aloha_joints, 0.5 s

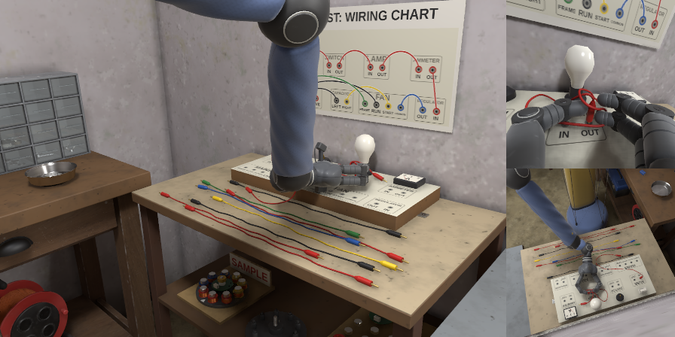R joints 73 31 -138 70 32 -65 -161, 1036 -407 71, 93 -34 -15, -33 -94 10, 12, tips 0 -16 158, 15 19 160, -15 17 160. Torso joints 919. Base. Camera -93 -909 496, 75 58 -32, 60 -80 -4
[1.277, 0.539, -2.412, 1.217, 0.563, -1.136, -2.811, 0.08, 0.000, -0.016, 0.158, 0.015, 0.019, 0.160, -0.015, 0.017, 0.160, 0.919, 0.000, 0.000, 0.000]

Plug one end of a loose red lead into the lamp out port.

[1.271, 0.549, -2.435, 1.206, 0.646, -1.079, -2.760, 0.08, 0.000, -0.016, 0.158, 0.015, 0.020, 0.159, -0.015, 0.018, 0.159, 0.919, 0.000, 0.000, 0.000]
